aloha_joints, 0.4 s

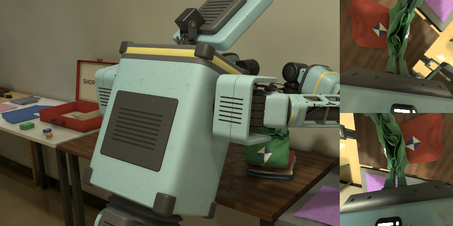R joints 107 47 -71 117 100 -101 -40, 410 -187 969, -16 10 -98, 92 37 -11, 7. L joints 121 6 -86 105 -83 84 29, 369 -82 979, -6 -16 -99, -93 -34 11, 7. Torso joints 403. Base. Camera -860 -786 1408, 72 65 -26, 66 -75 -5
[2.120, 0.108, -1.499, 1.824, -1.443, 1.465, 0.506, 0.06, 1.874, 0.822, -1.245, 2.050, 1.753, -1.762, -0.693, 0.07, 0.403, 0.000, 0.000, 0.000]

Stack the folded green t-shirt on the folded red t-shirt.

[2.034, 0.166, -1.497, 1.712, -1.402, 1.447, 0.327, 0.04, 1.875, 0.705, -1.319, 1.837, 1.752, -1.792, -0.780, 0.04, 0.403, 0.000, 0.000, 0.000]
